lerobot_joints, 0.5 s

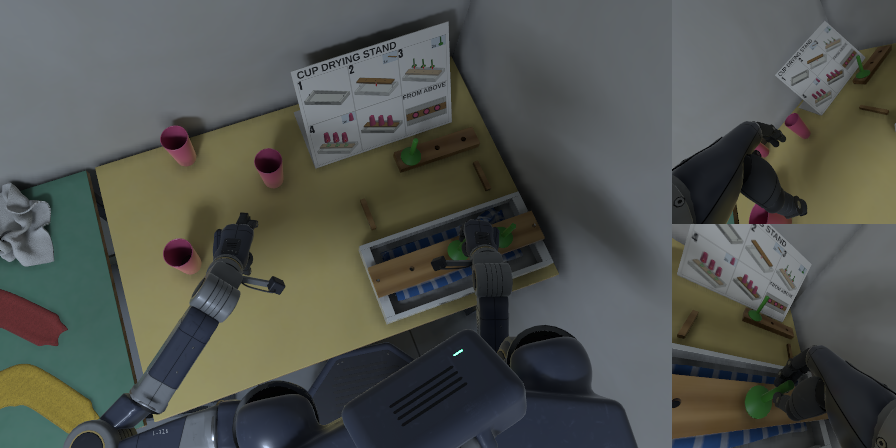R joints 12 -11 -5 129 -9 -77 9, 386 -257 953, 8 -4 -100, 95 -30 9, 5, tips 15 36 124, 24 56 125, 6 56 125, -11 43 56, -22 42 51. L joints 83 82 -91 126 58 -54 36, 441 240 1073, 15 -4 -99, -96 24 -15, 88, tips 15 4 124, 23 -98 125, 6 -98 125, -10 -40 66, -21 -39 59. Torso joints 660. Base. Camera 107 113 2173, 30 -6 -95, -20 -98 0
{"right_j1.pos": 11.9, "right_j2.pos": -11.1, "right_j3.pos": -5.2, "right_j4.pos": 129.5, "right_j5.pos": -9.0, "right_j6.pos": -77.1, "right_j7.pos": 9.0, "right_grip.pos": 5, "right_thumb_x.pos": 15.4, "right_thumb_y.pos": 36.2, "right_thumb_z.pos": 124.1, "right_index_x.pos": 23.5, "right_index_y.pos": 56.4, "right_index_z.pos": 125.1, "right_middle_x.pos": 6.1, "right_middle_y.pos": 56.0, "right_middle_z.pos": 125.4, "right_ring_x.pos": -10.5, "right_ring_y.pos": 42.9, "right_ring_z.pos": 56.2, "right_little_x.pos": -21.7, "right_little_y.pos": 41.7, "right_little_z.pos": 50.9, "left_j1.pos": 82.6, "left_j2.pos": 82.0, "left_j3.pos": -91.2, "left_j4.pos": 125.6, "left_j5.pos": 57.8, "left_j6.pos": -54.4, "left_j7.pos": 36.0, "left_grip.pos": 91, "left_thumb_x.pos": 15.1, "left_thumb_y.pos": 4.2, "left_thumb_z.pos": 124.1, "left_index_x.pos": 23.5, "left_index_y.pos": -98.4, "left_index_z.pos": 125.1, "left_middle_x.pos": 6.3, "left_middle_y.pos": -98.4, "left_middle_z.pos": 125.3, "left_ring_x.pos": -9.7, "left_ring_y.pos": -40.0, "left_ring_z.pos": 65.8, "left_little_x.pos": -21.5, "left_little_y.pos": -38.9, "left_little_z.pos": 59.5, "t1.pos": 660.3, "forward.pos": 0.0, "left.pos": 0.0, "turn_left.pos": 0.0}

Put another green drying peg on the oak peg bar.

{"right_j1.pos": 11.9, "right_j2.pos": -12.8, "right_j3.pos": -5.0, "right_j4.pos": 128.1, "right_j5.pos": -9.1, "right_j6.pos": -74.1, "right_j7.pos": 9.2, "right_grip.pos": 0, "right_thumb_x.pos": 16.2, "right_thumb_y.pos": 49.6, "right_thumb_z.pos": 119.1, "right_index_x.pos": 21.8, "right_index_y.pos": 48.9, "right_index_z.pos": 122.3, "right_middle_x.pos": 5.6, "right_middle_y.pos": 49.7, "right_middle_z.pos": 122.2, "right_ring_x.pos": -10.8, "right_ring_y.pos": 43.2, "right_ring_z.pos": 56.0, "right_little_x.pos": -21.0, "right_little_y.pos": 40.9, "right_little_z.pos": 51.6, "left_j1.pos": 82.6, "left_j2.pos": 82.0, "left_j3.pos": -91.2, "left_j4.pos": 125.6, "left_j5.pos": 57.8, "left_j6.pos": -54.4, "left_j7.pos": 36.0, "left_grip.pos": 91, "left_thumb_x.pos": 15.2, "left_thumb_y.pos": 4.5, "left_thumb_z.pos": 124.1, "left_index_x.pos": 23.5, "left_index_y.pos": -98.4, "left_index_z.pos": 125.1, "left_middle_x.pos": 6.3, "left_middle_y.pos": -98.6, "left_middle_z.pos": 125.3, "left_ring_x.pos": -9.7, "left_ring_y.pos": -40.1, "left_ring_z.pos": 65.9, "left_little_x.pos": -21.3, "left_little_y.pos": -38.9, "left_little_z.pos": 59.5, "t1.pos": 660.3, "forward.pos": -0.1, "left.pos": 0.0, "turn_left.pos": 0.0}
